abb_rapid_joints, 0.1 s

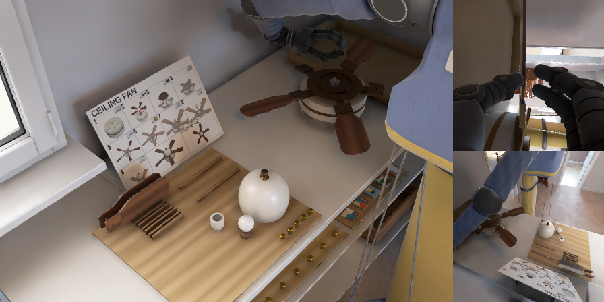R joints -19 67 -127 48 11 87 -37, -488 -744 930, -48 87 -10, -1 11 99, 12, tips 0 -18 176, 15 17 178, -15 16 178. Torso joints 917. Base. Camera 1045 248 1996, -51 -55 -66, -72 70 -3
MoveAbsJ [-19.2,66.9,-126.9,47.8,11.4,86.6,-37.5], vmax, fine, tool0;
g_MoveTo 11.8;
Set_thumb [0.0,-18.0,176.4];
Set_index [15.2,16.5,178.0];
Set_middle [-15.2,16.0,177.9];
Set_torso [917.4];
Set_base [0.0,0.0,0.0];

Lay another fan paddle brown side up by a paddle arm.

MoveAbsJ [-12.5,70.8,-132.6,53.8,11.9,85.4,-35.6], vmax, fine, tool0;
g_MoveTo 13.9;
Set_thumb [0.0,-18.6,176.3];
Set_index [15.2,17.0,178.0];
Set_middle [-15.2,17.3,178.0];
Set_base [-0.1,0.0,0.0];
